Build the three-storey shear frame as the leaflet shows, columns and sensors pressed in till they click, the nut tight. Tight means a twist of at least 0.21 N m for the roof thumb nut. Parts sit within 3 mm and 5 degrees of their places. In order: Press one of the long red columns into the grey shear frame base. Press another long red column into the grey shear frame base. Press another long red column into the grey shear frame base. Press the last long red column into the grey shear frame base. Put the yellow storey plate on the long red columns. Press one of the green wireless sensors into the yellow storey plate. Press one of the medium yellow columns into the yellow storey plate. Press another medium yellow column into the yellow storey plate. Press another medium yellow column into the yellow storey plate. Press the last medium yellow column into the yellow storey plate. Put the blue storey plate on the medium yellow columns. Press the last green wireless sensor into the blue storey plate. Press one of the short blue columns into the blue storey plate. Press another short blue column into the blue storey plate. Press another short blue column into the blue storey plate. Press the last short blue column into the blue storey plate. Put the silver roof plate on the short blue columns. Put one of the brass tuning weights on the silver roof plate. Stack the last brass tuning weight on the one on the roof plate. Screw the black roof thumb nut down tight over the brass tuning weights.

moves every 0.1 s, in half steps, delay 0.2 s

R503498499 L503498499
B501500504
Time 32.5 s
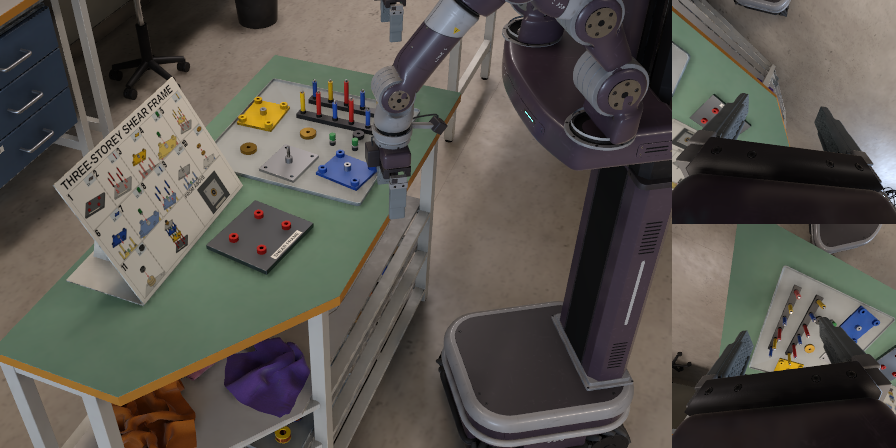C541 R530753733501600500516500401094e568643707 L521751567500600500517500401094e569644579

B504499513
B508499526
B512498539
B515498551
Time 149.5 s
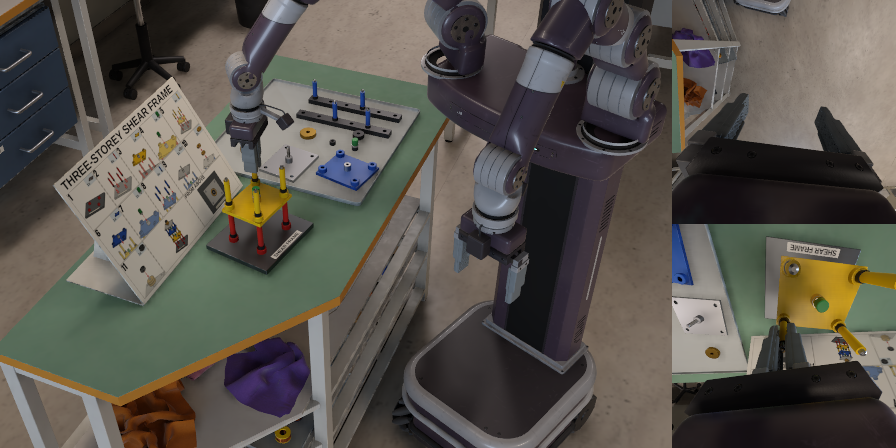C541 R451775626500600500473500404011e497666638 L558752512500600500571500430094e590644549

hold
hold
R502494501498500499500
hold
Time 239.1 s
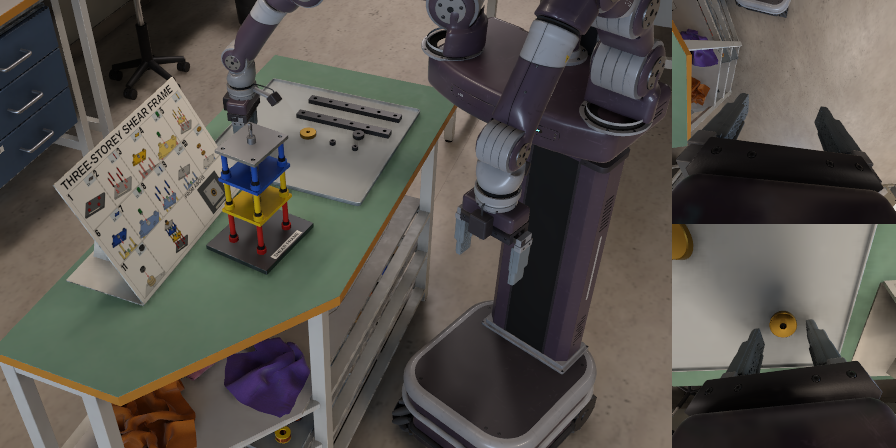C541 R441805693500600500473500404060e484694678 L558741512500600500571500430094e590634549

R503514499
R502506501
hold
hold
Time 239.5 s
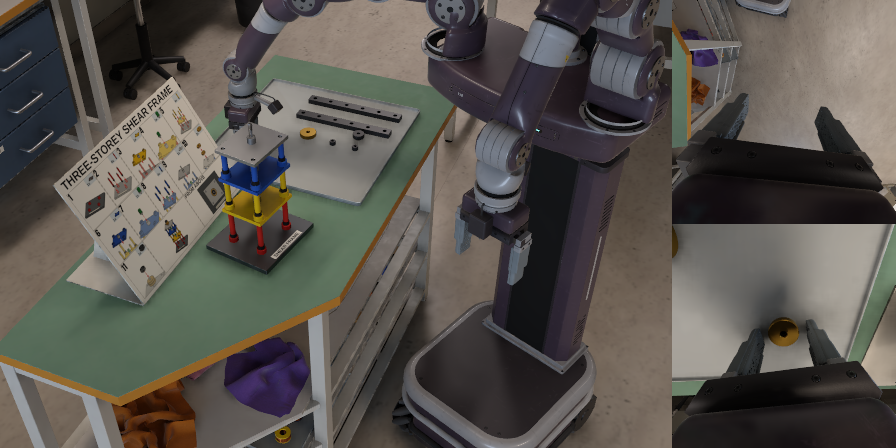C541 R441810693500600500473500404060e484699679 L558741512500600500571500430094e590634549

R502496501502500501460
R502496501502500501460
R503498499500500500460
R503498499500500500490
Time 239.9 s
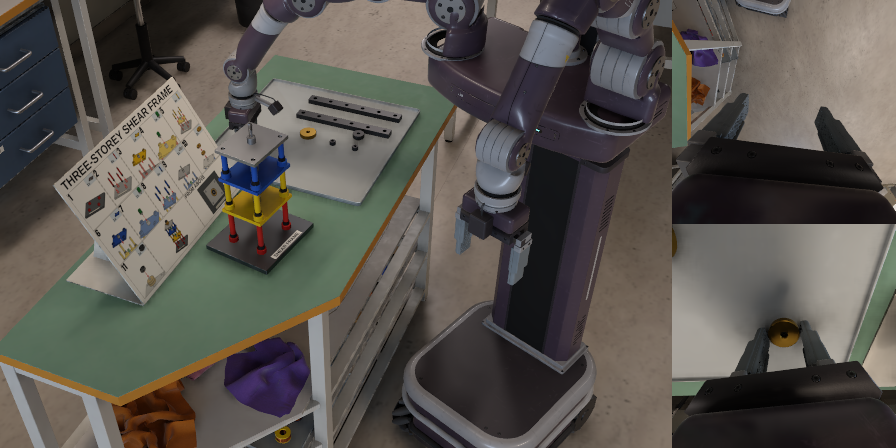C541 R441810693500600500473500404040e484699678 L558741512500600500571500430094e590634549

R503498499500500500490
R503498499500500500490
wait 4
R503472497
R503444491
R507422470
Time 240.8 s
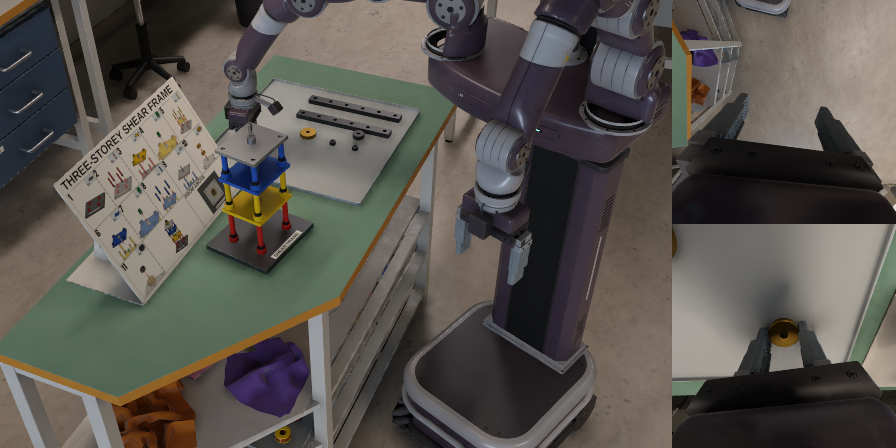C541 R442810693500600500473500404040e484699678 L558741512500600500571500430094e590634549

R511412447
R515408431
R515406425
R516408423
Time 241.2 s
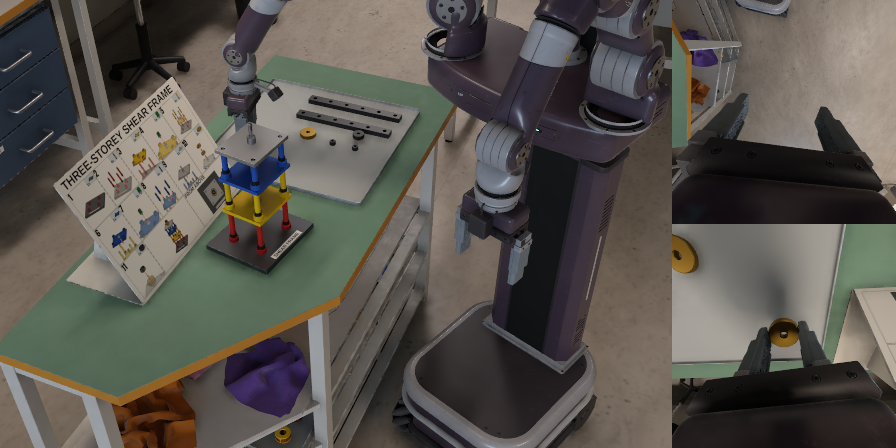C541 R443794685499600501473501404040e484684675 L558741512500600500571500430094e590634549

R515410425
R515410425
R513408424498500499500
R514408422
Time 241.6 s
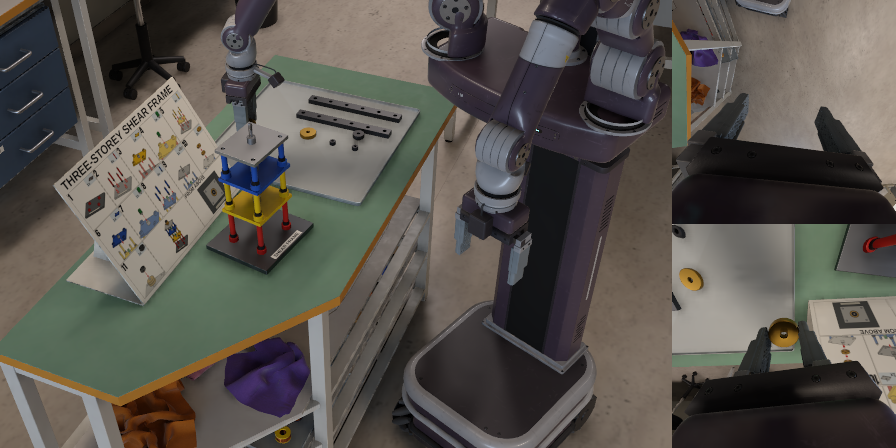C541 R445776669500600501473501404040e487665664 L558741512500600500571500430094e590634549

R516408423
R516410423
R516410423
R517414419
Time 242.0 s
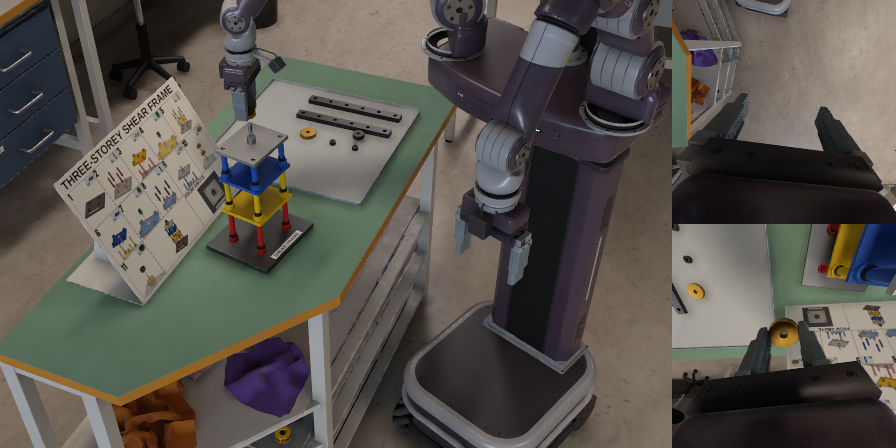C541 R447757653499600501473501404040e494650654 L558741512500600500571500430094e590634549

R517420414
R518426411
R517434406
R518454404
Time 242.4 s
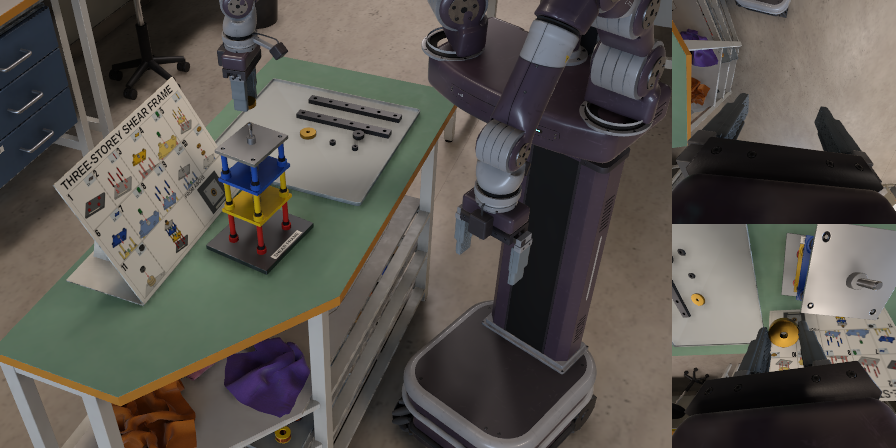C541 R450740636499600501473501404040e503640646 L558741512500600500571500430094e590634549

R517474408
R514488426
R510494450
R507496475
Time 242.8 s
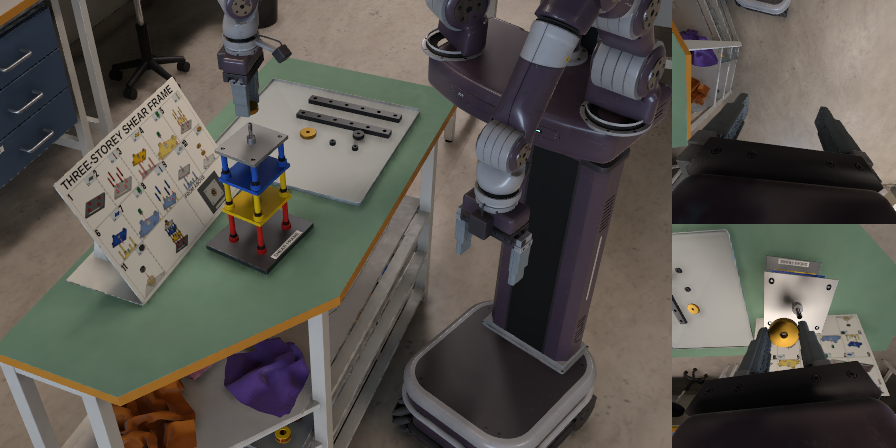C541 R453733617500600501473501404040e507637637 L558741512500600500571500430094e590634549

hold
hold
hold
hold
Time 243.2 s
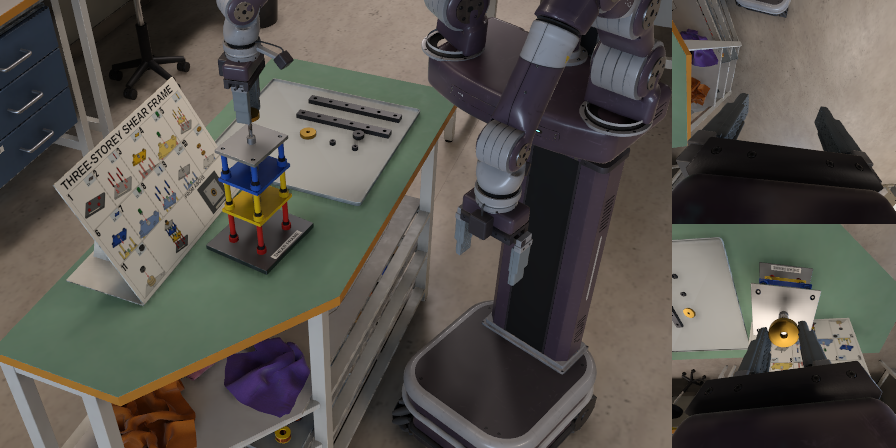C541 R454732612500600501473500404040e508637634 L558741512500600500571500430094e590634549

hold
hold
R502510501
R501522503
R501524503
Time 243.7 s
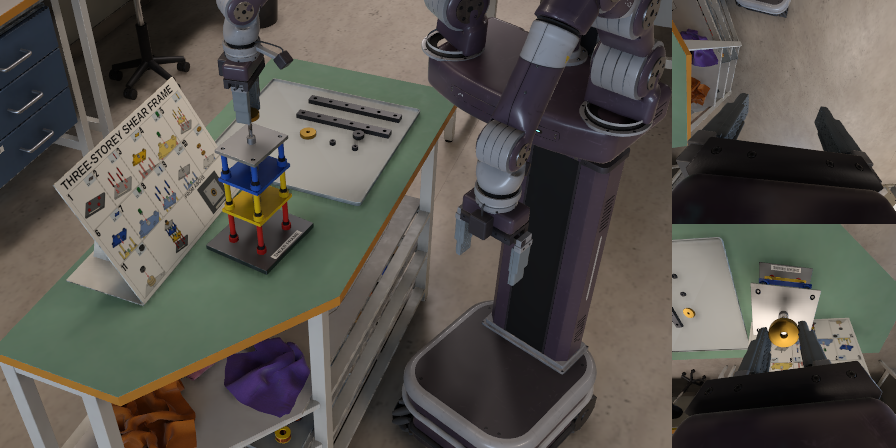C541 R454732612500600500473500404040e508637634 L558741512500600500571500430094e590634549

R502520501
R502524501
R502530501
R502530501
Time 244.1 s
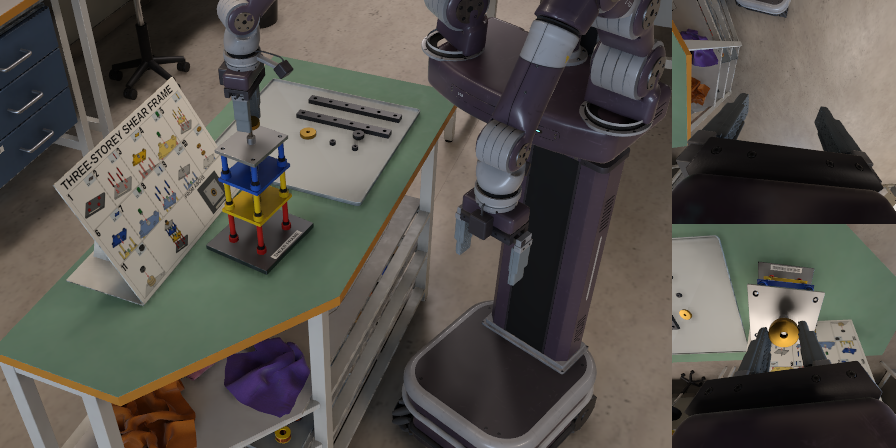C541 R453738612500600501473500404040e506639633 L558741512500600500571500430094e590634549

R502526501
R502514501
hold
hold
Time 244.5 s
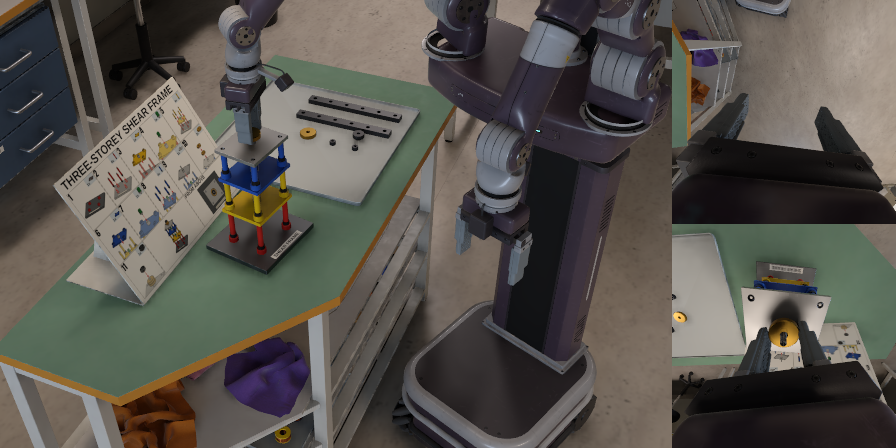C541 R453744612500600501473500404040e504643632 L558741512500600500571500430094e590634549

hold
hold
R502500501
R503498499500500500520
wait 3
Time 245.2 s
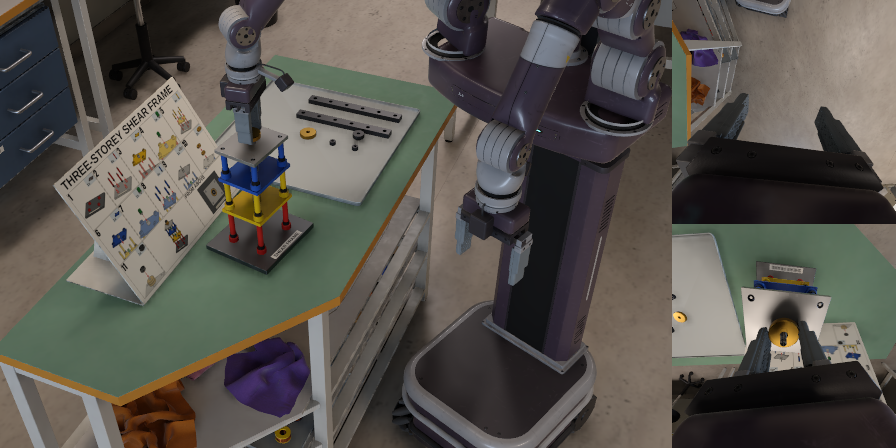C541 R453744612500600501473501404042e504643632 L558741512500600500571500430094e590634549

hold
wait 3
R503498503
hold
hold
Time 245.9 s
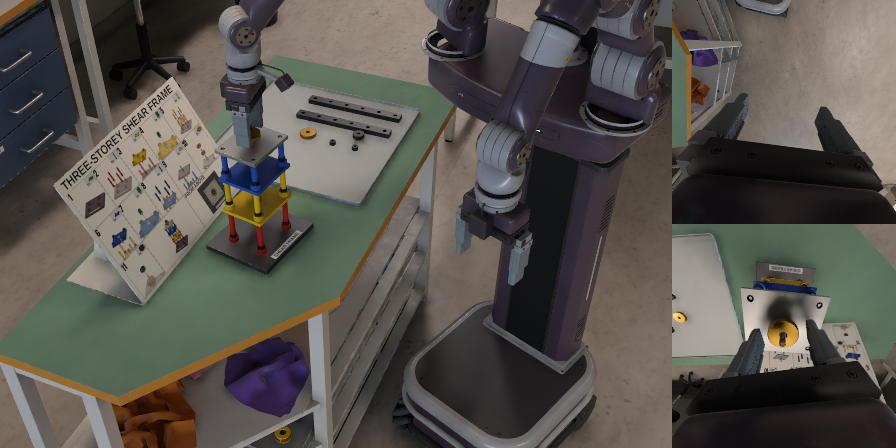C541 R453744612500600501473501404060e504643632 L558741512500600500571500430094e590634549

R502498501
hold
R502494501
R502472501
R505450508498500499500
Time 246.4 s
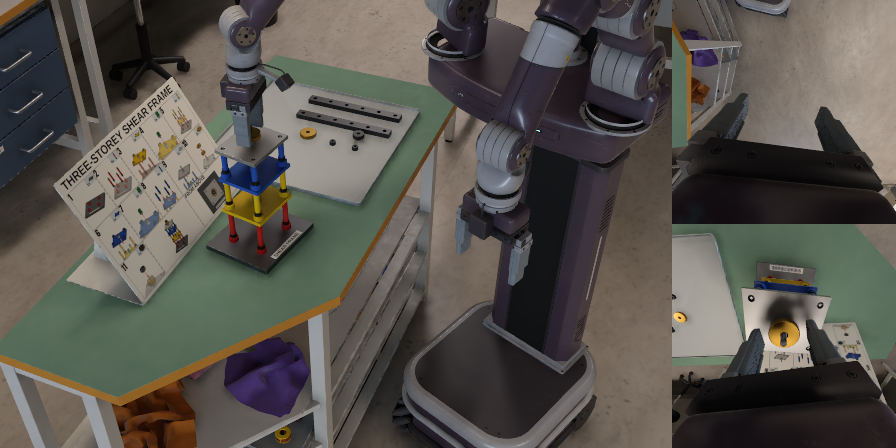C541 R454744612500600501473501404060e504642632 L558741512500600500571500430094e590634549

R511448538
R518462573500500500500
R522494596
R524528603
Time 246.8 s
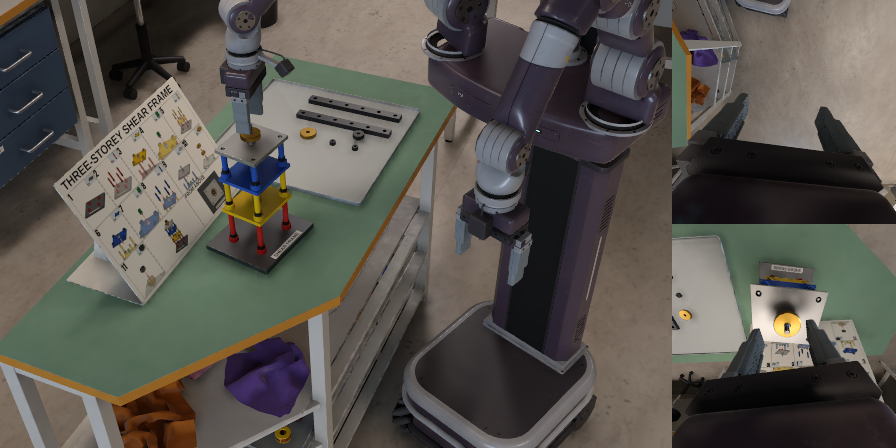C541 R454736615500600500473500404060e507638635 L558741512500600500571500430094e590634549

R523552600
R522562596
R523566594
R524570592
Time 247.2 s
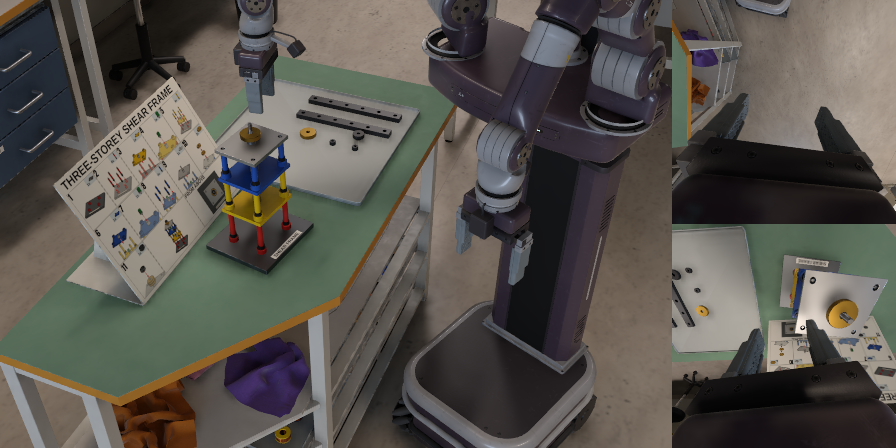C541 R459740635500600499473499404060e509635645 L558741512500600500571500430094e590634549

R524572592
R524572592
R523572589
R521574589
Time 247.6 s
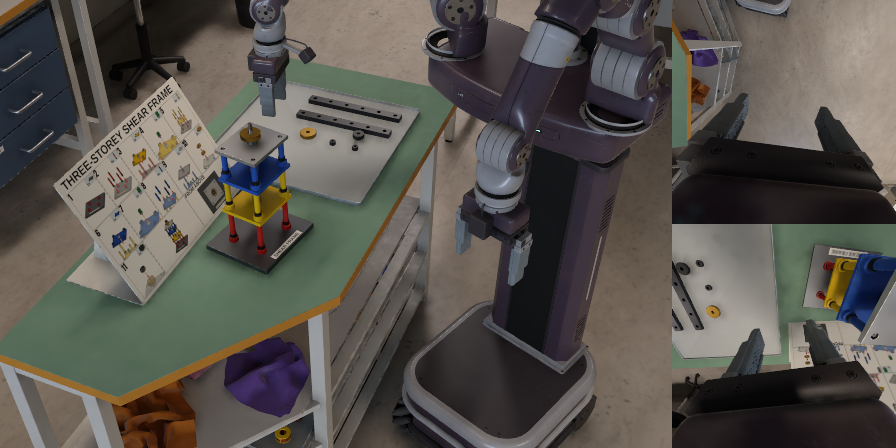C541 R464755654500600499473499404060e504641654 L558741512500600500571500430094e590634549

R523574589
R523572589
R524572590
R524572590
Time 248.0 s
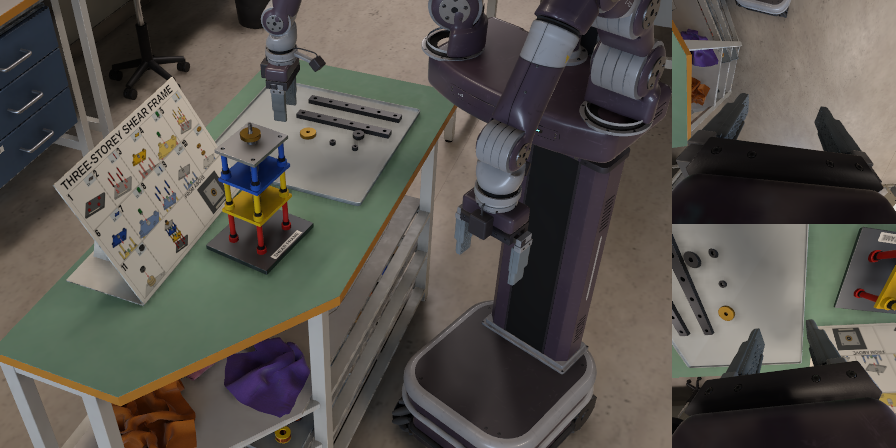C541 R468770672501600499473499404060e499651666 L558741512500600500571500430094e590634549

R523572587
R521572587504500501500
R523566583
R522560574
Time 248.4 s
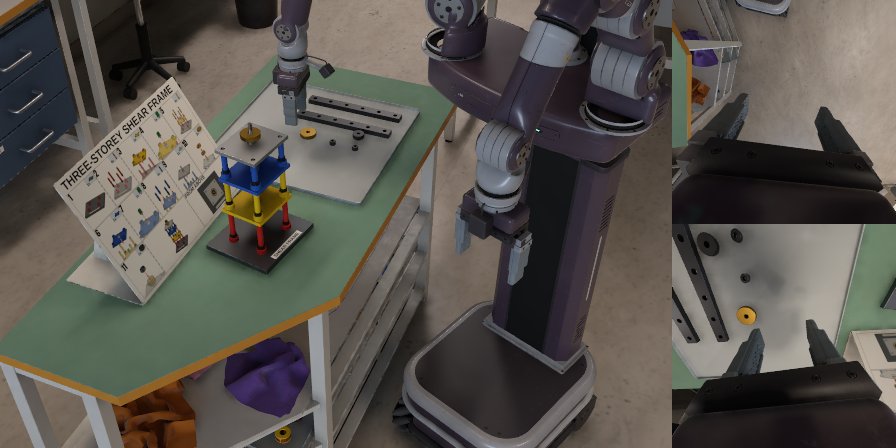C541 R473786691500600499473499404060e496663681 L558741512500600500571500430094e590634549

R515546557
R511530538
R508514520
hold
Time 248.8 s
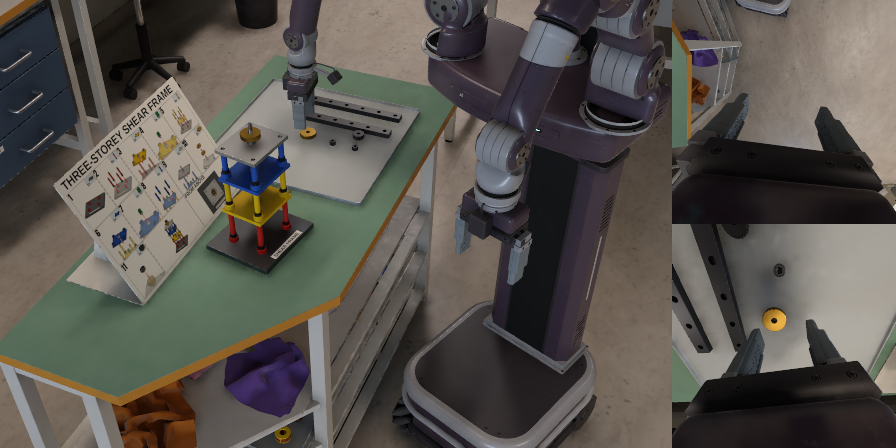C541 R476799706500600499473499404060e497676692 L558741512500600500571500430094e590634549

hold
hold
hold
R506516502
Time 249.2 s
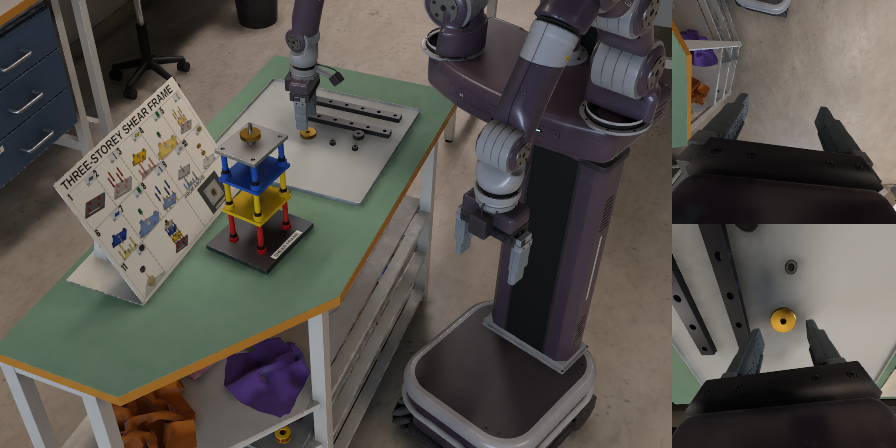C541 R477800708500600500473500404060e498678694 L558741512500600500571500430094e590634549

R508532503
R506536502
R502530501
R503522499
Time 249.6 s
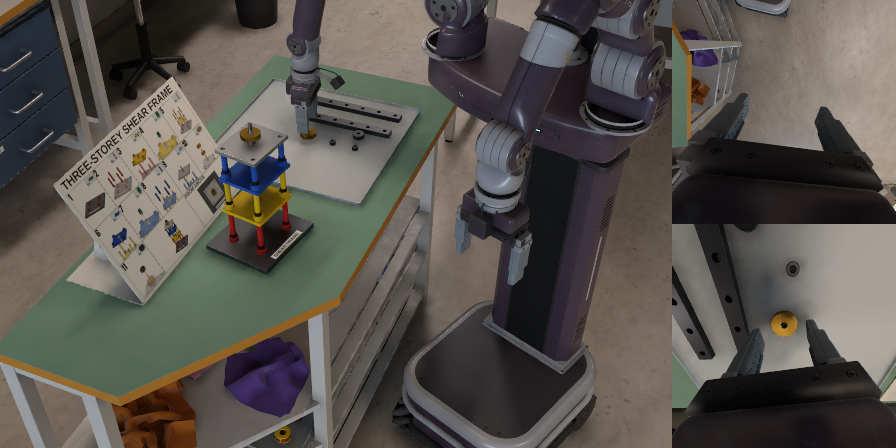C541 R478804708500600500473500404060e497681694 L558741512500600500571500430094e590634549

R503514499
R502506501
R502500501
hold
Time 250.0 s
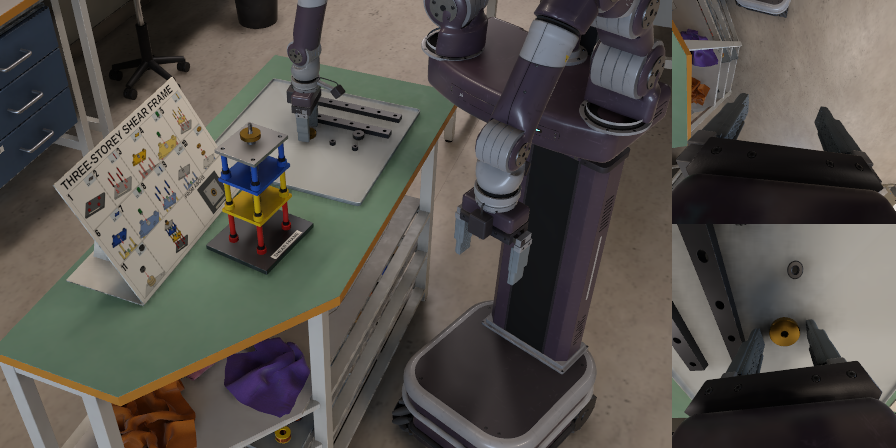C541 R478810708500600500473500404060e497686695 L558741512500600500571500430094e590634549

R503498499500500500460
R502498501500500500460
R502498501500500500460
R502498501500500500490
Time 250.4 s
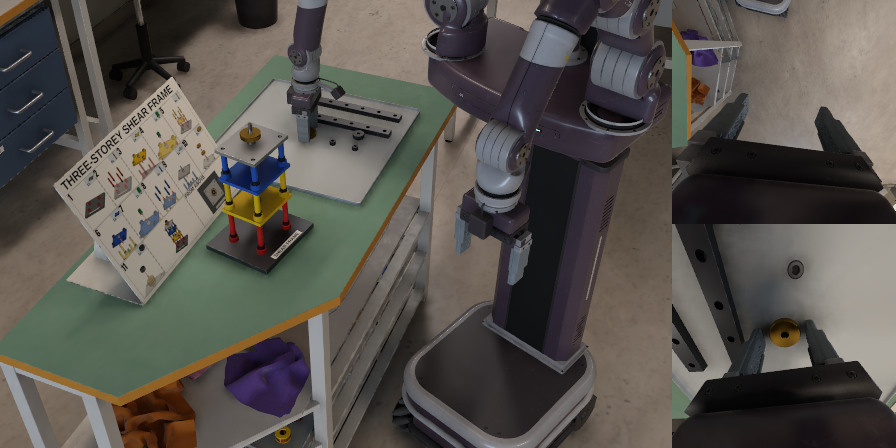C541 R478810708500600500473500404042e497687695 L558741512500600500571500430094e590634549

R502498501500500500490
R502498501499500502490
hold
hold
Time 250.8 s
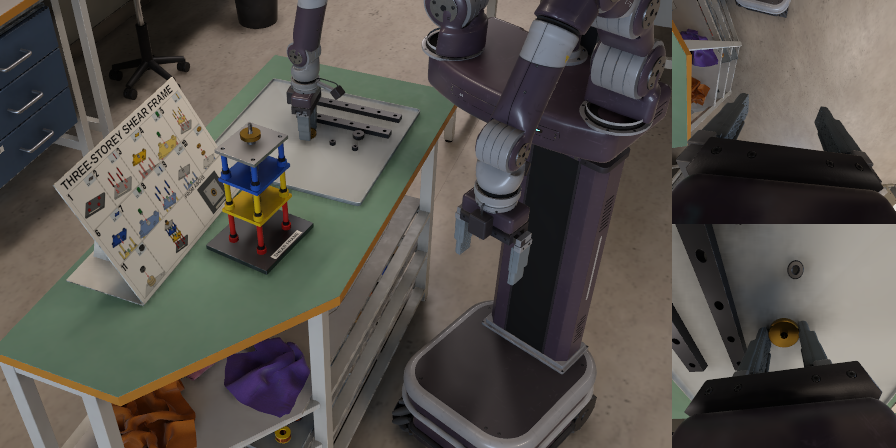C541 R478810708501600500473500404041e497687695 L558741512500600500571500430094e590634549

hold
hold
hold
R501474496
R500446489
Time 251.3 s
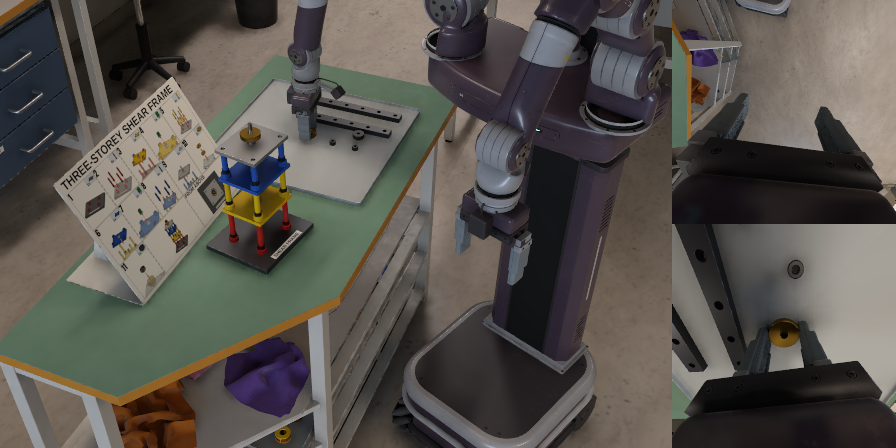C541 R478810708500600500473500404041e497687695 L558741512500600500571500430094e590634549

R494426464
R489422436
R483420419
R483422413
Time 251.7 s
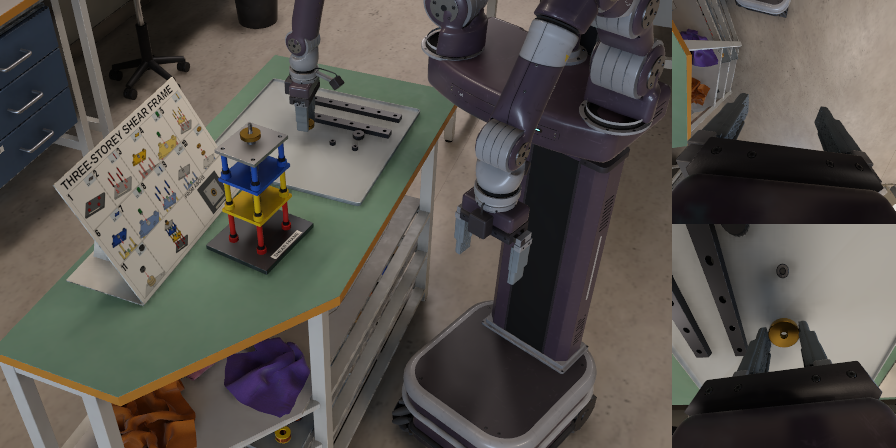C541 R477799704499600500473500404041e497678692 L558741512500600500571500430094e590634549

R483422413
R482422415
R482422415
R482422415
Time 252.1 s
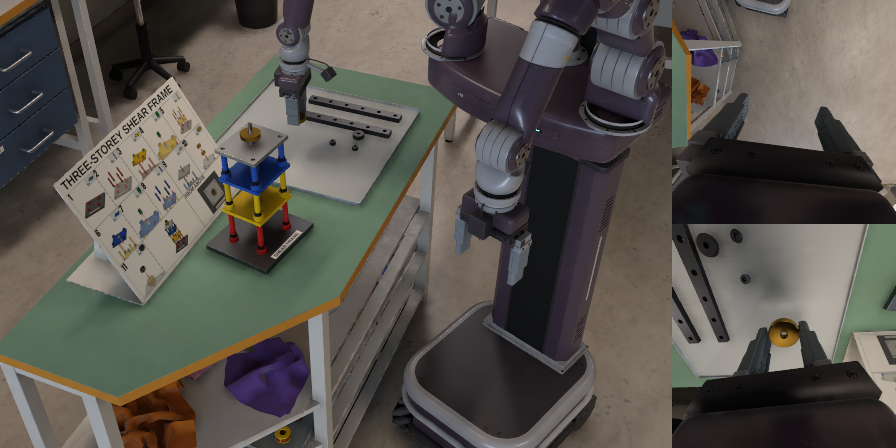C541 R472783686499600501473501404041e496662678 L558741512500600500571500430094e590634549

R483420413
R483422413
R483422413
R483420413
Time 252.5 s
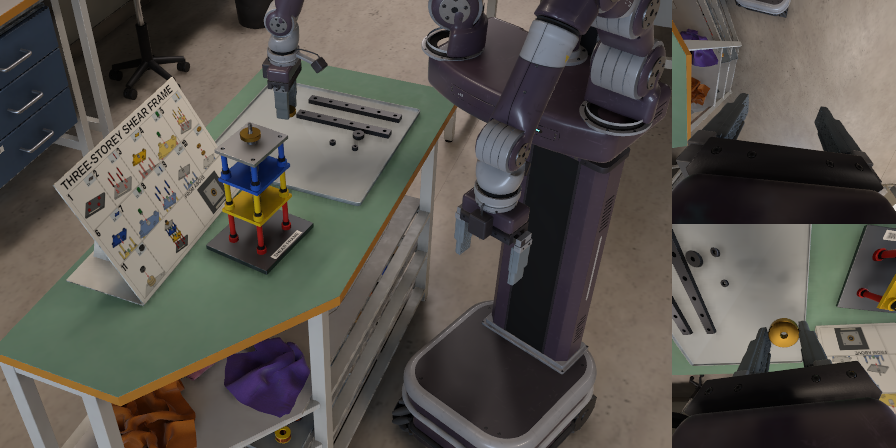C541 R468767668499600501473501404041e500649664 L558741512500600500571500430094e590634549

R482422415
R483424413
R482426410
R481428408
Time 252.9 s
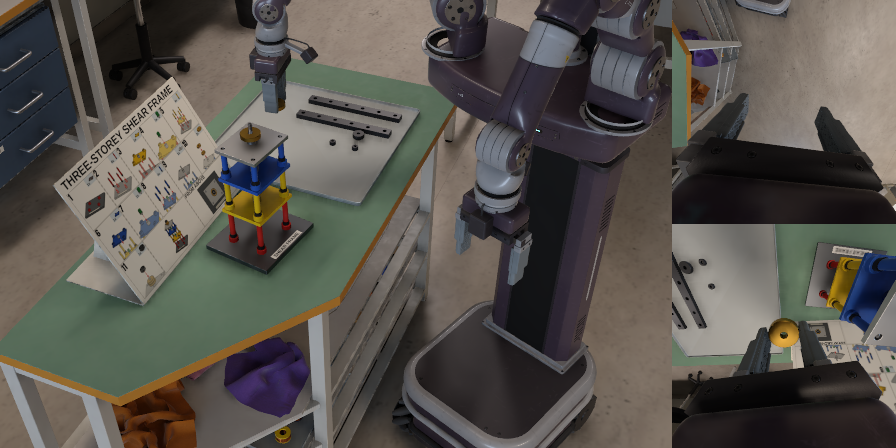C541 R463751650499600501473501404041e506639653 L558741512500600500571500430094e590634549

R481432408
R480438403
R480458403
R480476410
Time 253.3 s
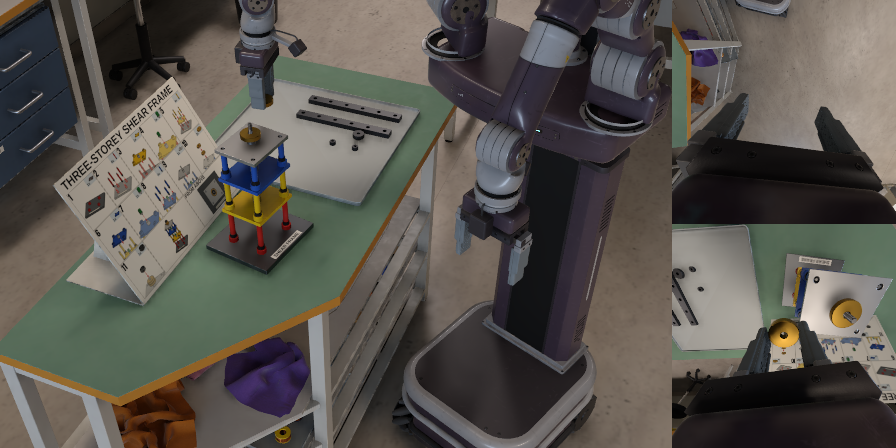C541 R458736631499600501473501404041e510634644 L558741512500600500571500430094e590634549

R486488429
R490494452
R496496475
hold
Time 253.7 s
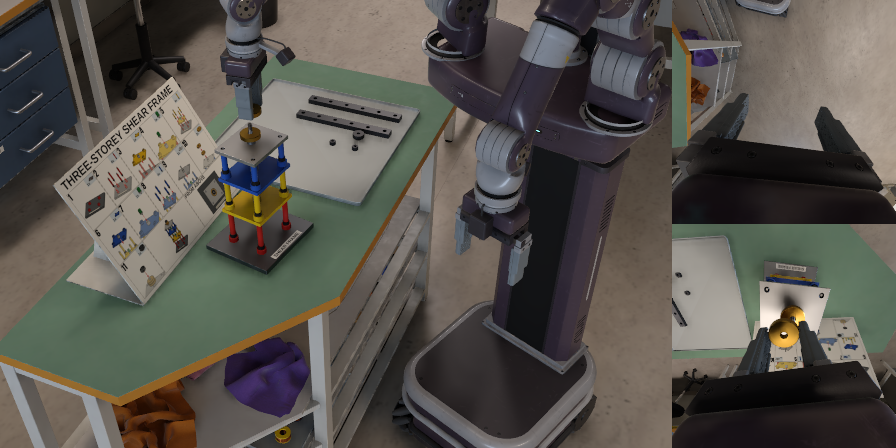C541 R454732614500600501473501404041e509636635 L558741512500600500571500430094e590634549

R502498501498500499500
hold
R502498501
hold
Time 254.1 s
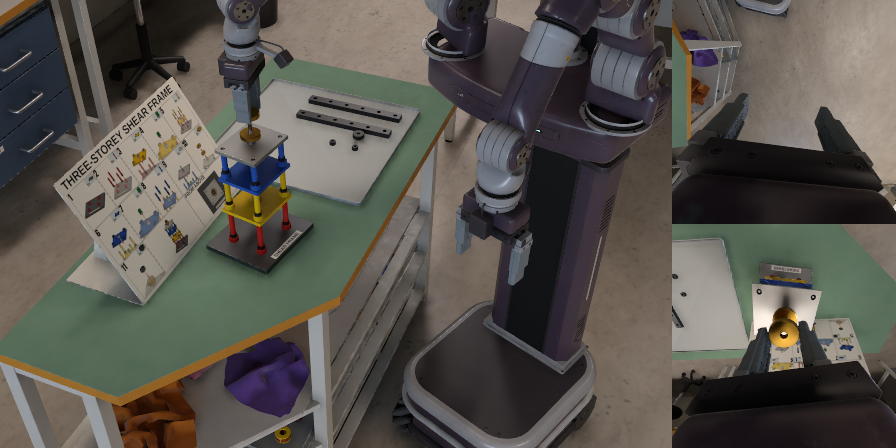C541 R454732612500600500473500404041e508637634 L558741512500600500571500430094e590634549

hold
hold
R502510501
R500524500
R500528500
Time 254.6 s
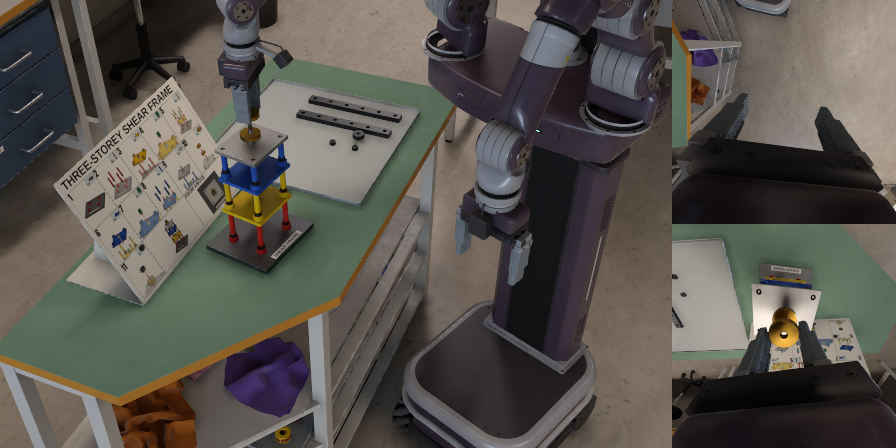C541 R454732612500600500473500404041e508637634 L558741512500600500571500430094e590634549

R502524501
R502526501
R502526501
R502516501
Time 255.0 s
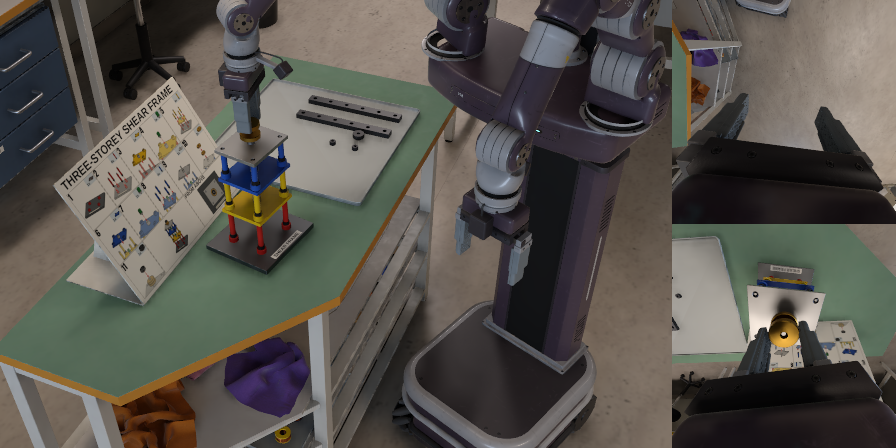C541 R453739612500600500473500404041e506640633 L558741512500600500571500430094e590634549

hold
hold
hold
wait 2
R504498501500500500519
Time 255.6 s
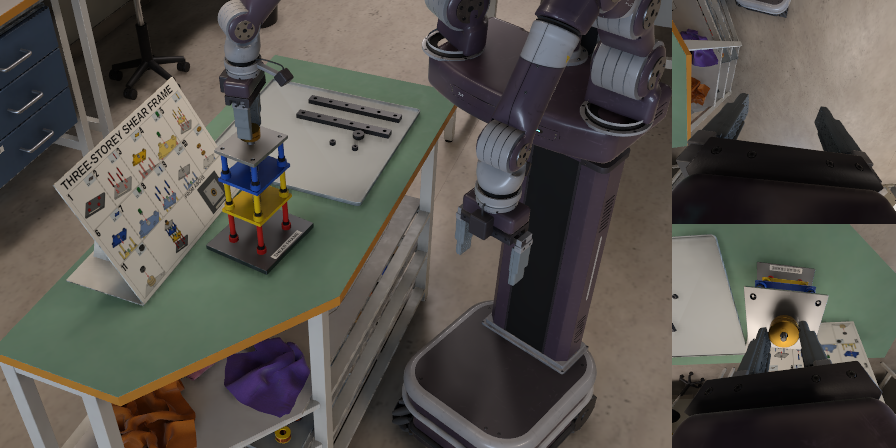C541 R453741612500600500473500404041e504641633 L558741512500600500571500430094e590634549

hold
hold
hold
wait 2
R504474501500498500488
